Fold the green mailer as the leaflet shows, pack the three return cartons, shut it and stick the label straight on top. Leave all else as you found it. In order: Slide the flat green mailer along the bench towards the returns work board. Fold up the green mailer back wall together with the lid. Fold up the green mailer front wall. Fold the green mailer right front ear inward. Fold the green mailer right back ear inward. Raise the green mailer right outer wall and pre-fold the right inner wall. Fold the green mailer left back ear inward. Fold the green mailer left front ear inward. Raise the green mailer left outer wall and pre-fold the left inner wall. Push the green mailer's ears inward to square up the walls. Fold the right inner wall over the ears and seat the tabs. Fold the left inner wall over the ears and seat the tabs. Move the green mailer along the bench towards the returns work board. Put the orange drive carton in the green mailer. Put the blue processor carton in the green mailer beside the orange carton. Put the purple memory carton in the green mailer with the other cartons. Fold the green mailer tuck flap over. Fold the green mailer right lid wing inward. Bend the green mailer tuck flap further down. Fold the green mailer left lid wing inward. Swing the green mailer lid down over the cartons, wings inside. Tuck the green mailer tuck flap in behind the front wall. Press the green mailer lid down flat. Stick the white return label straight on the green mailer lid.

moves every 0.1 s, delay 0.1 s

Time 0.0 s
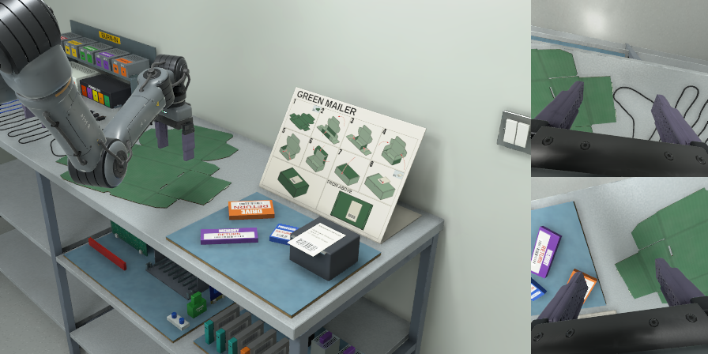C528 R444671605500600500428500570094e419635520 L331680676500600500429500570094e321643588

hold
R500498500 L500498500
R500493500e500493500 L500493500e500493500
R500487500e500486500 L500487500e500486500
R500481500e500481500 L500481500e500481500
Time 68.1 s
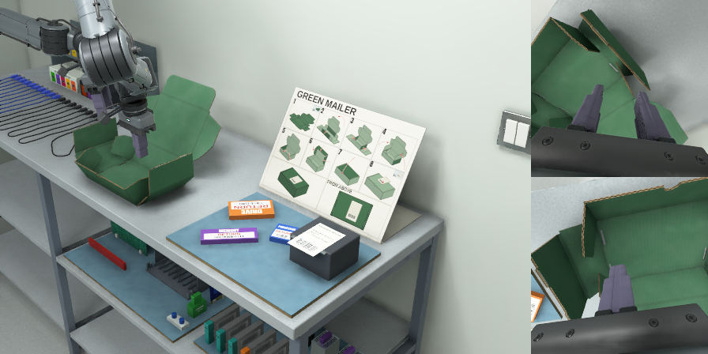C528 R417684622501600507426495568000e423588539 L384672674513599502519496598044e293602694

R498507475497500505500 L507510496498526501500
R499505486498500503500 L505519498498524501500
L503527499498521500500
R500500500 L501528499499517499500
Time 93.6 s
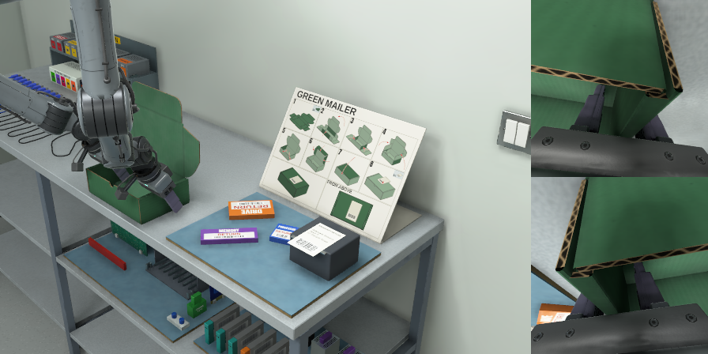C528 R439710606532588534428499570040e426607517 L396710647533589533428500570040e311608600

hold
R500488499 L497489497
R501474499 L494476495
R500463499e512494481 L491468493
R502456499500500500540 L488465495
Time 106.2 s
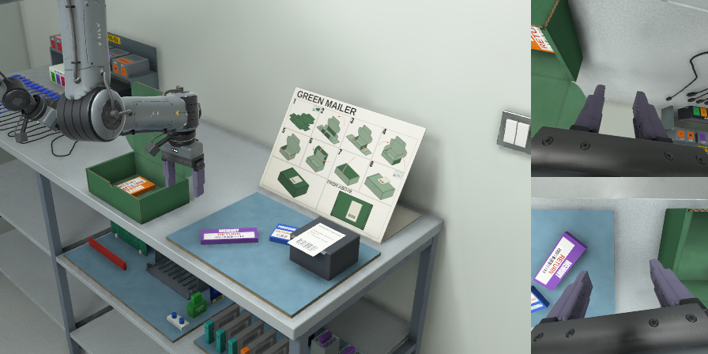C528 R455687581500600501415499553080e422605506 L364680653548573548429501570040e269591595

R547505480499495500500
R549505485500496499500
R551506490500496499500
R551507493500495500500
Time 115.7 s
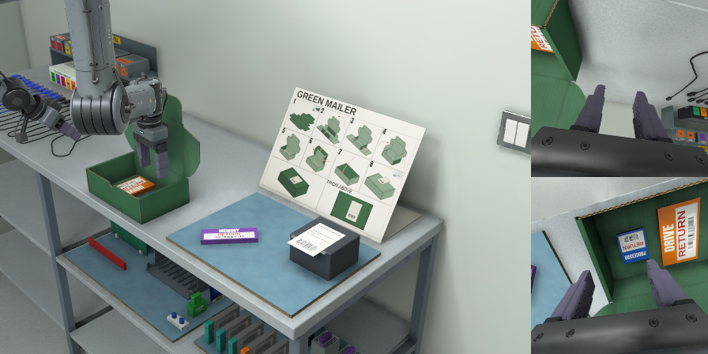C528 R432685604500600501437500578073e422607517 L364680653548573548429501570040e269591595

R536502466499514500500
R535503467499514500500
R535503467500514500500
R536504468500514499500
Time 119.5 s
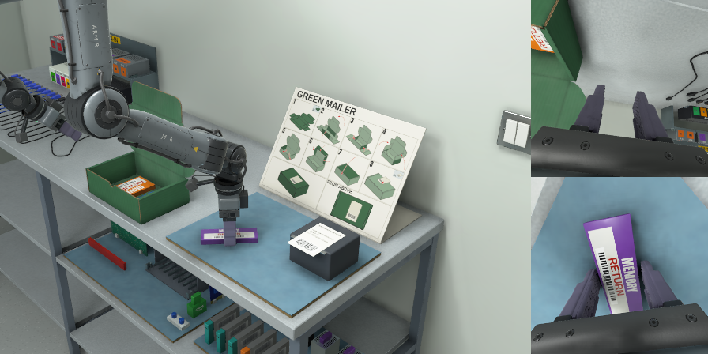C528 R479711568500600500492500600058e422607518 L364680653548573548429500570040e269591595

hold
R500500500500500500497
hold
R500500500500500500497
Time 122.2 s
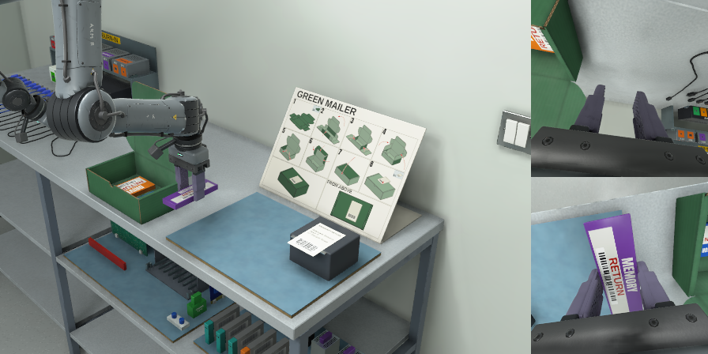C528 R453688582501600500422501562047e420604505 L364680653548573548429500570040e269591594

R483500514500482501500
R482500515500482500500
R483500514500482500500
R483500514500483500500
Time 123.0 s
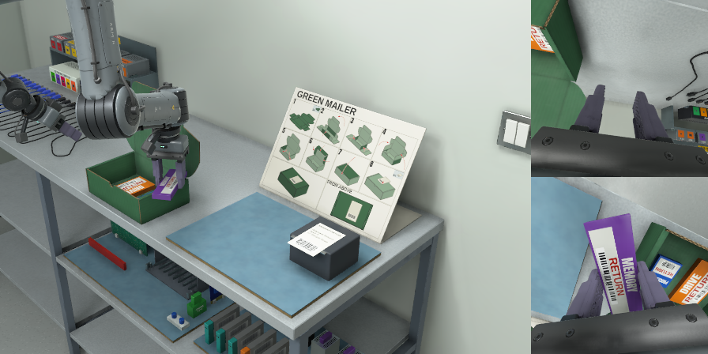C528 R438688595500600500401500511047e430606513 L364680653548573548428500570040e269591594

R483500515500483500500
R484500515500482500500
R483500515501482501500
R483501515500482501500
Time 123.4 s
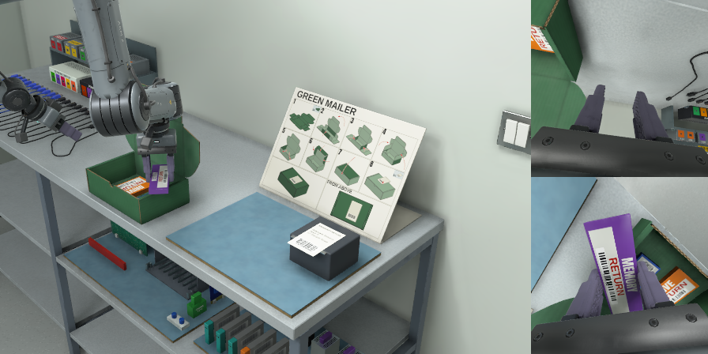C528 R431688602500600500401500484047e433607519 L364680653548573548428500570040e269591594

R483500515500482500500
R483500516500483500500
R483500515500483500500
R483500515500482500500
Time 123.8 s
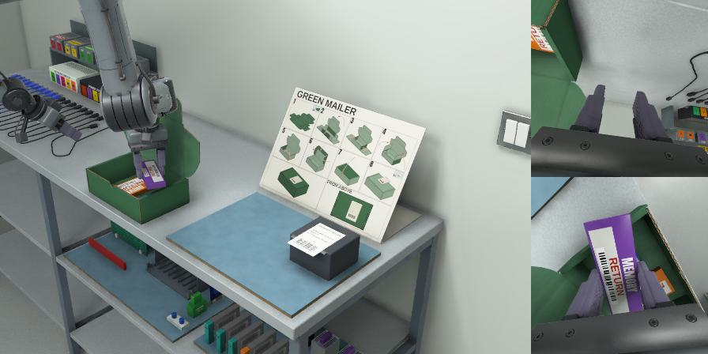C528 R424689609500600500409500458047e436607528 L364680653548573548428500570040e269591594

R484500514500482500500
R484501515500483500500
R484501514500484501500
R486500512500486501500
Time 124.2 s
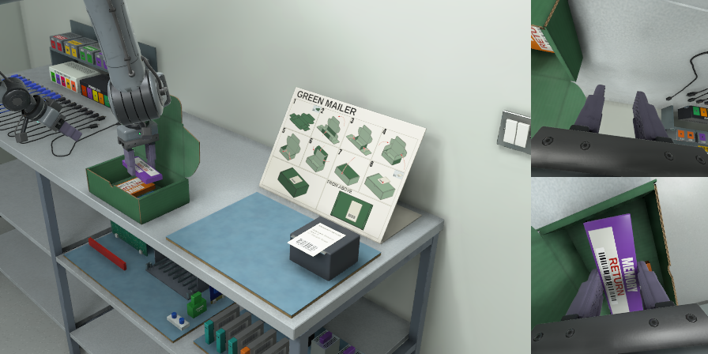C528 R417689616500600500424500435047e437607537 L364680653548573548428500570040e269591594

R490500509500489500500
R494500505
hold
R500500499500500500500
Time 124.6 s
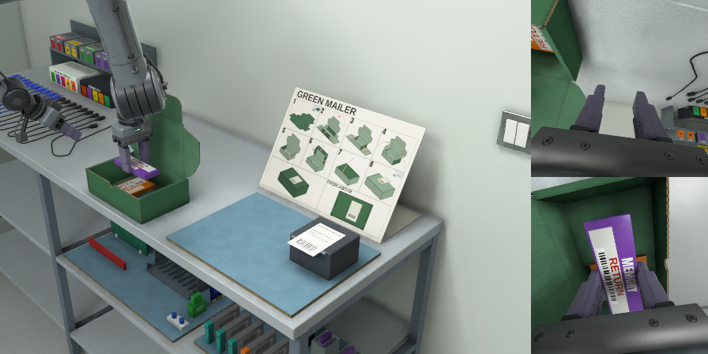C528 R414689619500600500431500428047e437607541 L364680653548573548428500570040e269591594

hold
R500501500
R500510500
R500520500
R500525501
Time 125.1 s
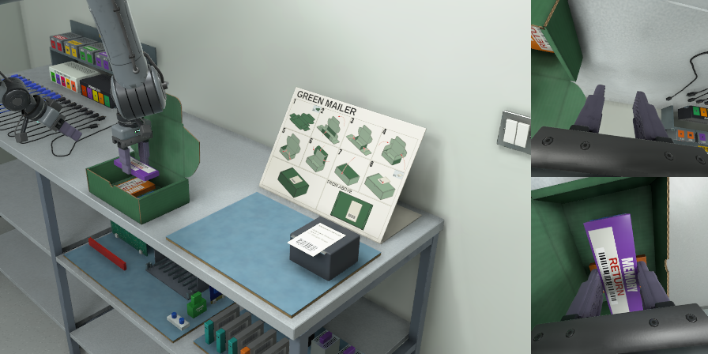C528 R414692619500600500431500428047e438606542 L364680653548573548428500570040e269591594

R500527501
R500524501
R500519500
R500515500
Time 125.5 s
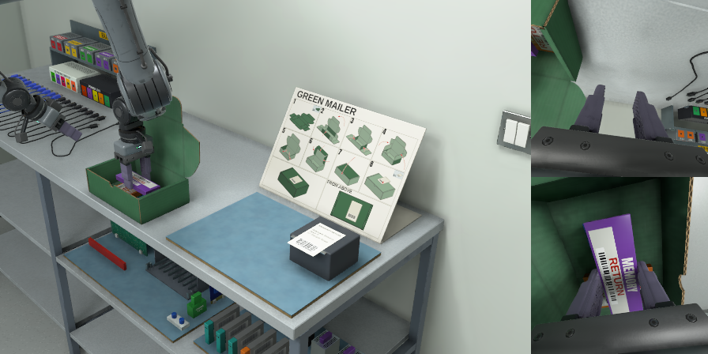C528 R414703619500600500431500428047e439605547 L364680653548573548428500570040e269591594

R500512500500500500515
R499507500
hold
hold
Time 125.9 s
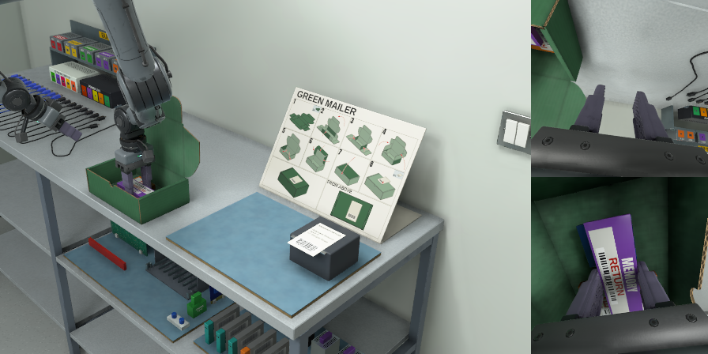C528 R414708619500600500431500428047e439605549 L364680653548573548428500570040e269591594

hold
hold
hold
hold
R500487501505500503500 L509503493
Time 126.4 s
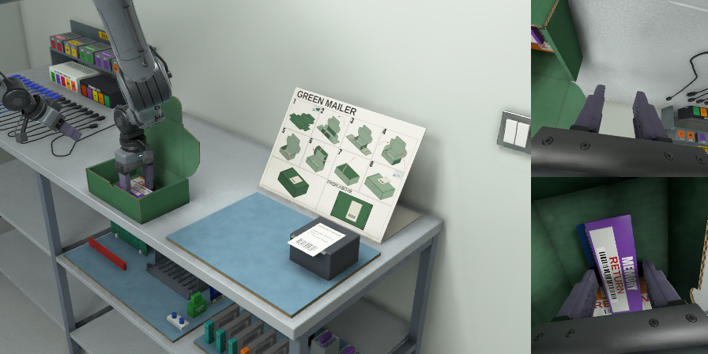C528 R414708619500600500431500428062e439605549 L364680653548573548429500570040e269591594

R499472502509499506500 L520507484
R501463500510499507500e520498469 L531510475
R499456502512499508500 L534510473
R500451502512498508500 L533513474
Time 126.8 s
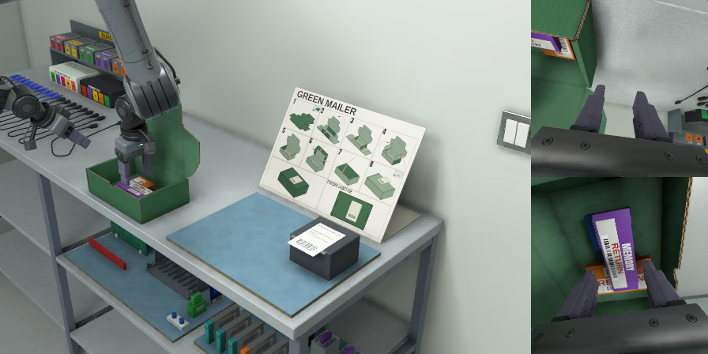C528 R413692620490598516431505427062e446605535 L375684643548573548429501570040e278596588

R501450498510498507500 L531517478
R503449498509499506500 L523520489
R503448498509499506500 L515523499
R503447498509499506500 L508524504
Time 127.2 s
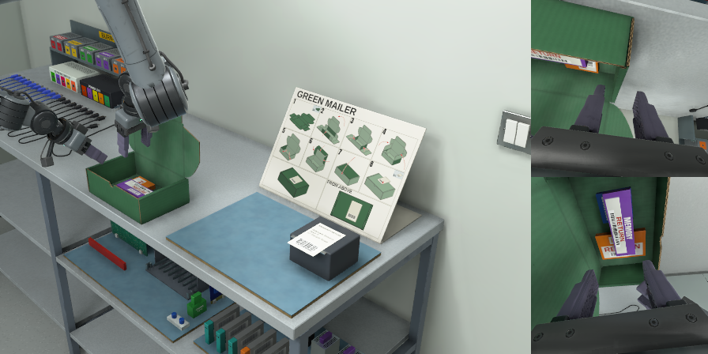C528 R414669619481593530432510427062e451603523 L386693637548573549428500570040e290602586

R504447498509499506500 L506523506500500500500
R506448498509499506500 L505520506
R509449500509499506494 L505517505500499500460
R517453502509499506500 L502510503
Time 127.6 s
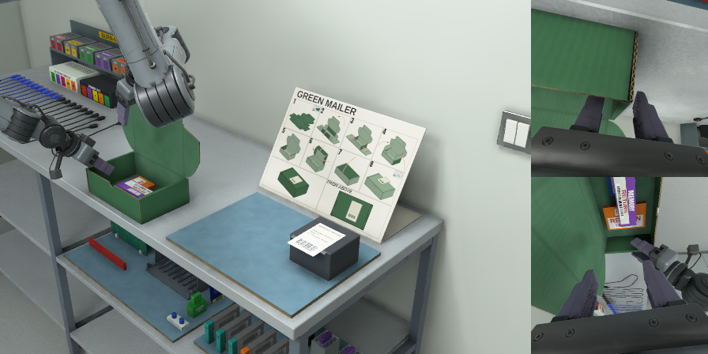C528 R417646618473586543432515428062e456599516 L388702640548573549428500569040e298604588

R525460506509499506500 L500503501
R533470510508499505500
R538481512507499505500
R534497512506499504500
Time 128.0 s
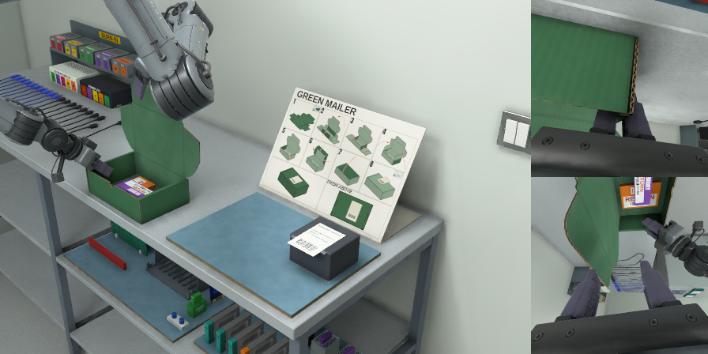C528 R431632621466578553432519429056e465593513 L388703640547573549428500569013e298605588

R526513510505500502500
R515524508
R508528506 L500500500
R504527504500500500500
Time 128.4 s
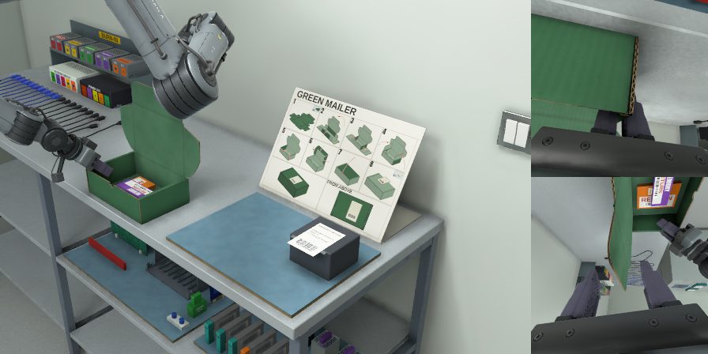C528 R439641625465575556432520430056e464594512 L388703640547573549428500569013e299605588

R503524503
R501514502
hold
R501501499
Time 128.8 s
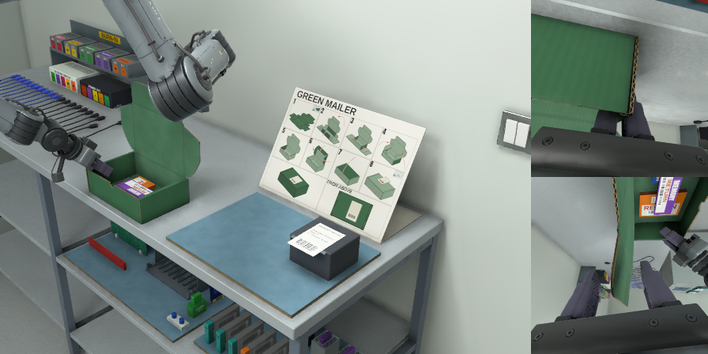C528 R440648626464575556432520429056e462595512 L389703640547573549428500569013e299605588

hold
R500500500500500500460
R499499500500500500460
R498500499500500500460
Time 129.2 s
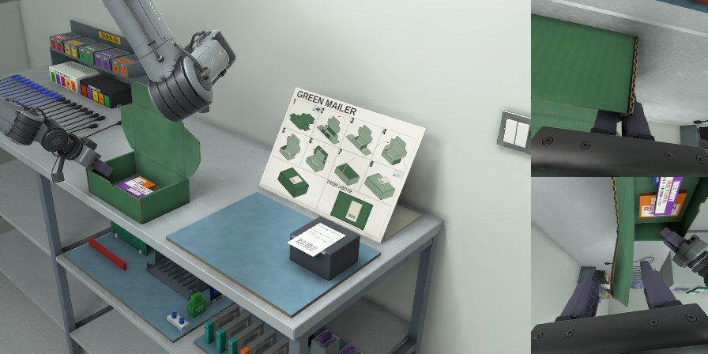C528 R440648626465575556432520430056e462595512 L389703640547573549428500569013e299605588

R498500498
R498500498
R499500499500500500460
R498500499
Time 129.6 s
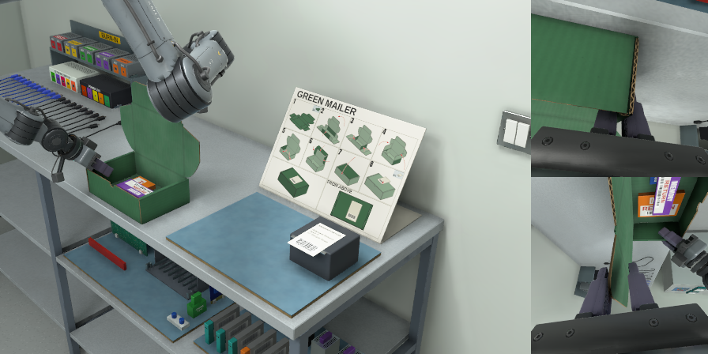C528 R439648625465575556432520429013e462595511 L389703640547573549428500569013e299605588

R498500499
R499500499
R500500500504499497500
R500500501508499493500
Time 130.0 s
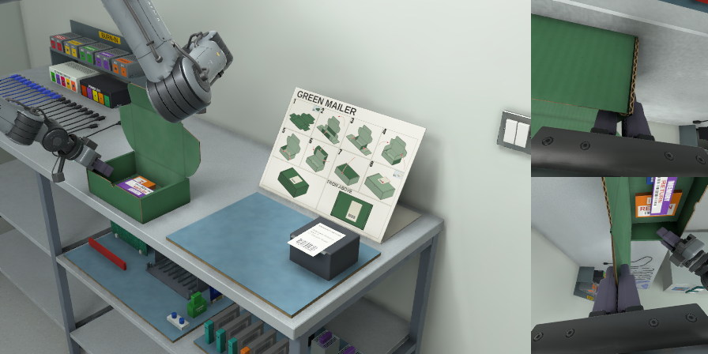C528 R438648624465575557433522430006e461595510 L389703640547573549427500569013e299605588

R500501501512500490500
R501502501515500487500
R501502501517500485500e476500470
R501502501518500485500
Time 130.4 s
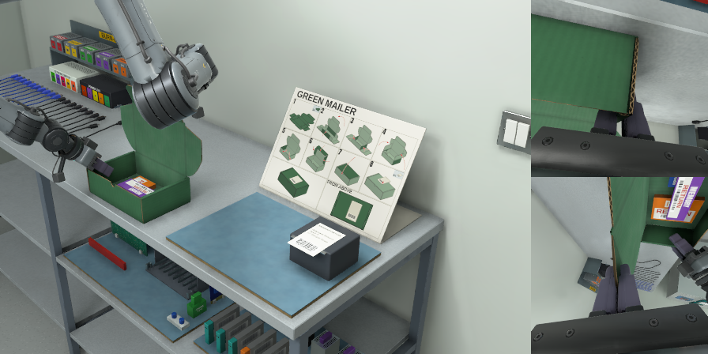C528 R438649624478568570439547436006e454595500 L389703640547573550427500568013e299605588

R501503502518501484500
R502503502518501484500
R502504502518500484500
R502505502518501484500
